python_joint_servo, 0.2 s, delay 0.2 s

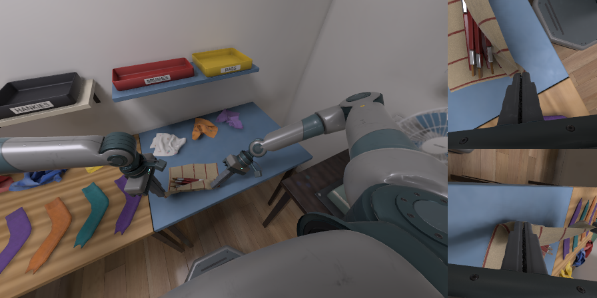R joints 78 56 -118 120 108 -19 -146, 436 -113 34, -1 77 -64, 0 64 77, 2. L joints 92 33 -107 127 83 -72 -15, 446 97 107, -3 -8 -100, -94 34 0, 2. Torso joints 709. Base. Head -23 49. Camera 127 -31 651, 60 -25 -76, -38 -92 0
right.servo_j([1.353, 0.982, -2.053, 2.103, 1.881, -0.330, -2.542])
right.gripper.move(0.002)
left.servo_j([1.609, 0.573, -1.865, 2.224, 1.446, -1.254, -0.264])
left.gripper.move(0.002)
torso.move(0.709)
base.move(0.000, 0.000, 0.000)
head.move(-0.395, 0.858)

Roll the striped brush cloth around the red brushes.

right.servo_j([1.359, 0.984, -2.057, 2.109, 1.875, -0.330, -2.533])
right.gripper.move(0.000)
left.servo_j([1.607, 0.576, -1.865, 2.224, 1.450, -1.252, -0.268])
left.gripper.move(0.000)
